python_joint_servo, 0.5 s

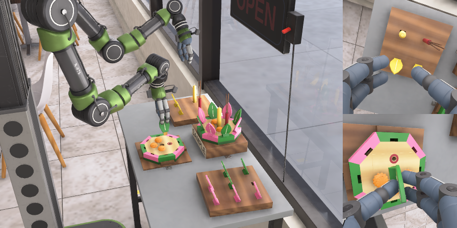R joints -36 8 96 12 -97 120, 436 -4 136, 6 -45 -89, 12 -88 45, 0, tips 0 -8 145, 12 9 146, -12 9 146. L joints 15 25 92 41 -107 102, 621 294 264, 10 5 -99, 22 -98 -2, 28, tips 0 23 146, 12 -22 147, -12 -22 147. Torso joints 767. Base. Camera 159 -1406 986, 19 85 -50, 97 -24 -4
right.servo_j([-0.629, 0.137, 1.676, 0.204, -1.696, 2.100])
right.gripper.move(0.000)
right.move_thumb(0.000, -0.008, 0.145)
right.move_index(0.012, 0.009, 0.146)
right.move_middle(-0.012, 0.009, 0.146)
left.servo_j([0.256, 0.441, 1.606, 0.717, -1.873, 1.777])
left.gripper.move(0.028)
left.move_thumb(0.000, 0.023, 0.146)
left.move_index(0.012, -0.022, 0.147)
left.move_middle(-0.012, -0.022, 0.147)
torso.move(0.767)
base.move(0.000, 0.000, 0.000)

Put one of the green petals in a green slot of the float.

right.servo_j([-0.738, 0.190, 1.537, 0.176, -1.558, 2.313])
right.move_thumb(0.000, 0.001, 0.141)
right.move_index(0.012, 0.002, 0.143)
right.move_middle(-0.012, 0.002, 0.143)
left.move_index(0.012, -0.022, 0.146)
left.move_middle(-0.012, -0.022, 0.146)
